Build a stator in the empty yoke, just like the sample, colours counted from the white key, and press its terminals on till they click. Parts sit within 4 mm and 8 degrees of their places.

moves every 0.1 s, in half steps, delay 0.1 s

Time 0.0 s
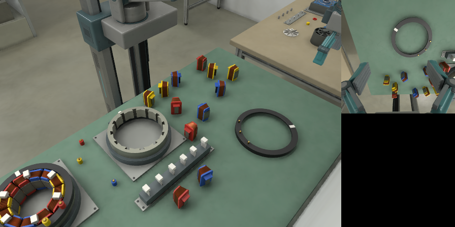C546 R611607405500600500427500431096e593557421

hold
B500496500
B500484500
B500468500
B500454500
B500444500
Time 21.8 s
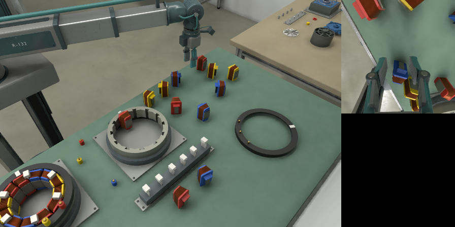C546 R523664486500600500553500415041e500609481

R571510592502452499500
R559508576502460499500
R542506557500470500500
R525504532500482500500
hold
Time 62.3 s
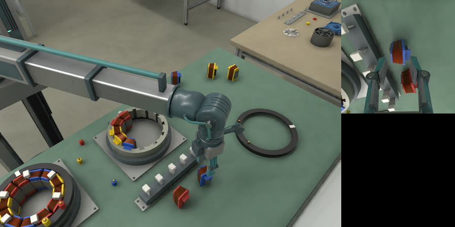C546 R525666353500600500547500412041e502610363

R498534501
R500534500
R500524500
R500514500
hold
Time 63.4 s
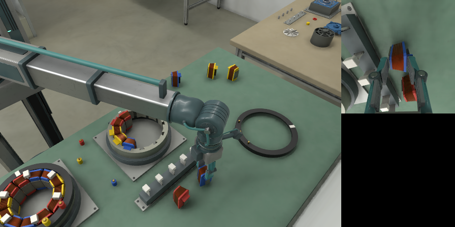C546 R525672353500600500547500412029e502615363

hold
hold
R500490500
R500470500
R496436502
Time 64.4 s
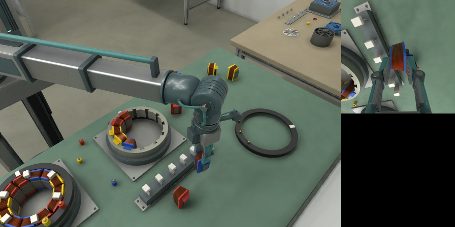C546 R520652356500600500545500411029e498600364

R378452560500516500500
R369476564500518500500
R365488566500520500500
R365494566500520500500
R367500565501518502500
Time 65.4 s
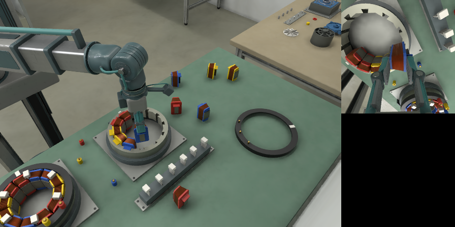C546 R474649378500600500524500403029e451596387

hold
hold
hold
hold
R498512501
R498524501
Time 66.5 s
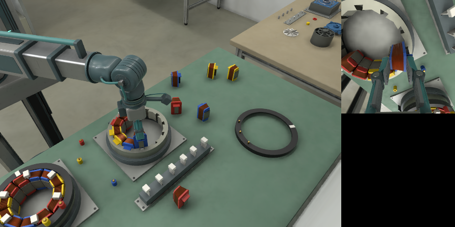C546 R474657378500600500524500403029e450602387

R500522500
R500522500
R500522500
R500522500
R498522501
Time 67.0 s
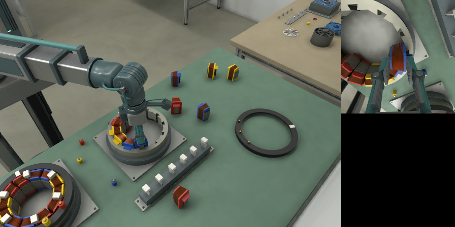C546 R474662378500600500524500403029e450606387

R498522501
R500522500
R500522500
R500520500
R500514500
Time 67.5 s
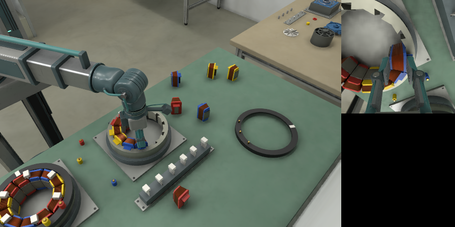C546 R474667378500600500524500403029e450610387

hold
hold
hold
R500500500498500501512
hold
hold
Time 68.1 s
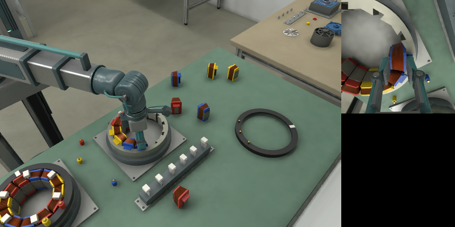C546 R474669378500600500524500403030e450612387

hold
hold
hold
R500490500
R501470502
R510452520502502499500
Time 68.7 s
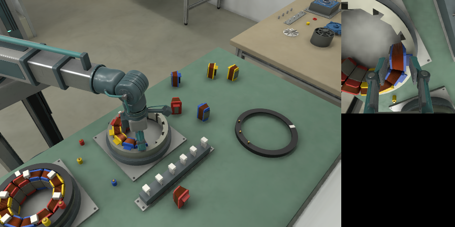C546 R474668378500600499524499403041e451612388

R527446549500504500500
R546460582500508500500
R562482608500510500500
R568504625500510500500
R572514632500510500500
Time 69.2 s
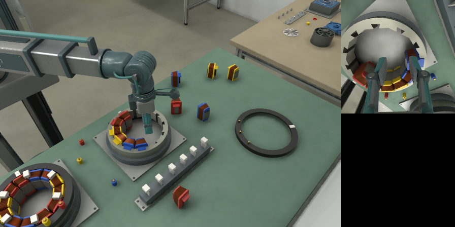C546 R482661393500600499519499402041e458605400

R574520633502510499500
R574520633502512499500
R572520629502512499500
R572518627502510499500
R562516612500508500500
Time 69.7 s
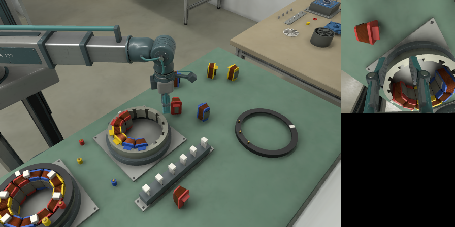C546 R495664417500600499512499401041e469608418

R550512589500506500500
R533508560500506500500
hold
R506502512
R502502504502500499500
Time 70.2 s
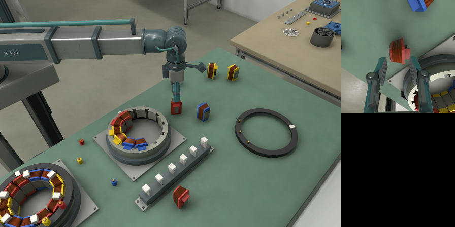C546 R504666432500600499508499400041e479610432

hold
R500500500
R500502500
R499512498
R499524498
R500534500
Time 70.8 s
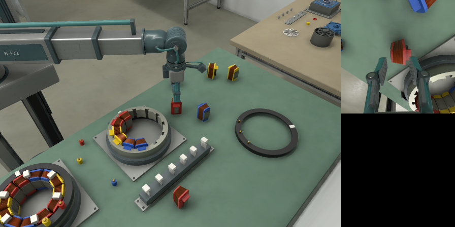C546 R504667432500600500508500400041e479610432

R500534500
R500524500
hold
hold
hold
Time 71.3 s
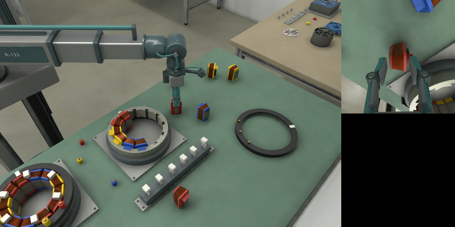C546 R504672432500600500508500400041e479615432

hold
R500500500500500500460
hold
hold
hold
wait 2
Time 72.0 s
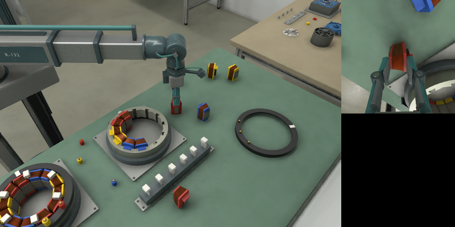C546 R504672432500600500508500400029e478615432

hold
hold
R500490500
R500468500
R496436493500496500500
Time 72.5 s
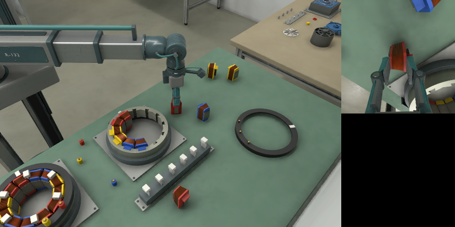C546 R504671432500600500508500400029e478614432

R491400482500492500500
R483380462500484500500
R473376438500476500500
R461390414500466500500
R450412393500458500500
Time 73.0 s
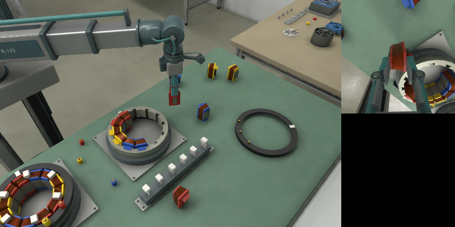C546 R501652425500600500517500401029e477600428

R445434380500452500500
R442450373500448500500
R440462369498448501500
R440468369498446501500
R444492376498450501500
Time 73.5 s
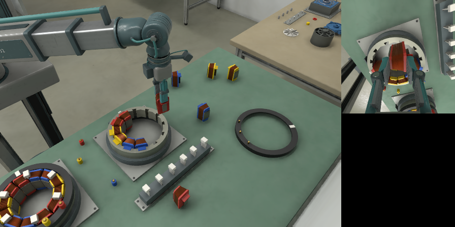C546 R490640401500600500548500412029e467589408

R452530392498456501500
R464560420500468500500
R478568453
R489552479500490500500
hold
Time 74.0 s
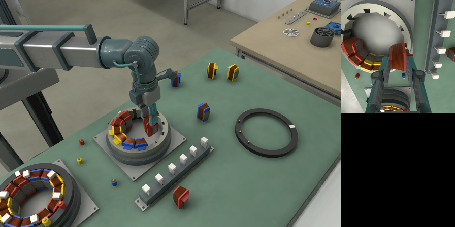C546 R482649383500600500569500427029e458595391

R499512498
hold
hold
hold
R500510500
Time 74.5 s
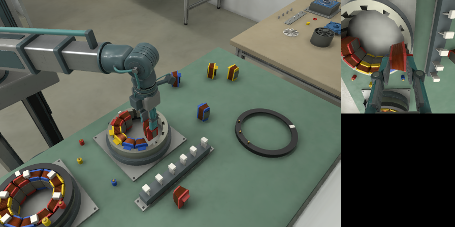C546 R482651383500600500569500428029e458597391

R500524500500502500500
R499534498
R501534497
R501530497
R502526499
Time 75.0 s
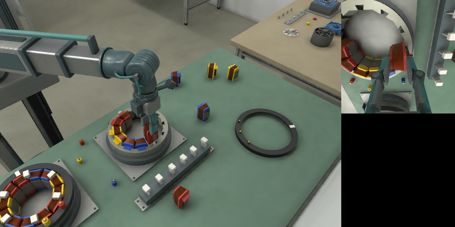C546 R482657383500600500569500427029e458602391

R500524500
R500522500
R500522500
R500522500
R500522500
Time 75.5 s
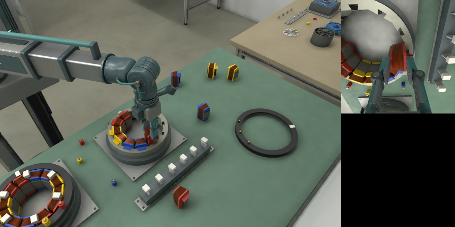C546 R482661383500600500569500427029e458605391

R498522501
R498522501
R500522500
R500522500
R500520500
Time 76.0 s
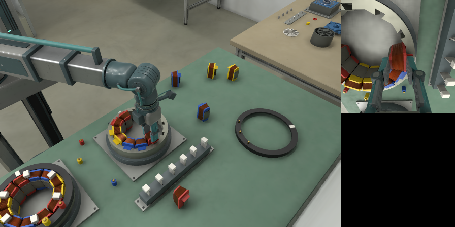C546 R482666383500600500569500427029e458610391

R500514500
hold
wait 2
R500500500500500500512
hold
hold
